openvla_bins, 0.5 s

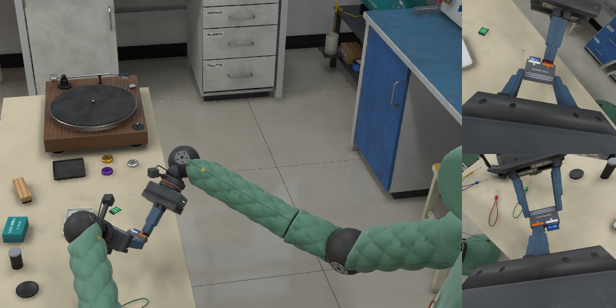R -222 200 1883, -45 86 -22, -83 -33 45, 0. L -265 224 1851, 40 23 89, 83 32 -46, 59. Camera 2109, 2 -84 -55

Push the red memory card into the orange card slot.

138 120 138 128 128 128 0 131 128 133 127 130 130 114
